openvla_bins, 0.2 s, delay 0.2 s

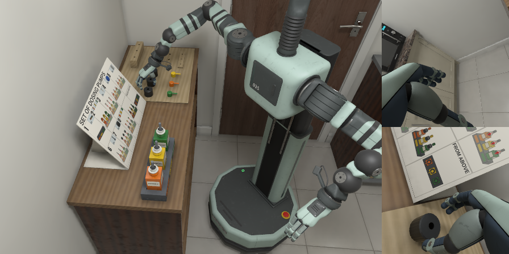R -219 -212 1567, 0 69 73, -90 31 -29, 58, tips 12 4 104, 20 75 105, 5 75 105, -8 34 55. L 327 292 926, 0 69 72, 86 -37 36, 81, tips 13 10 103, 18 -89 104, 3 -89 105, -11 -90 102. Base. Camera 1067, 0 -69 -73

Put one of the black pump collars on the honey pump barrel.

128 136 137 128 128 128 185 128 128 128 128 128 128 128 128 128 128 128 128 128 128 128 128 128 128 255 128 128 128 128 128 128 128 128 128 128 128 128 128 128 128
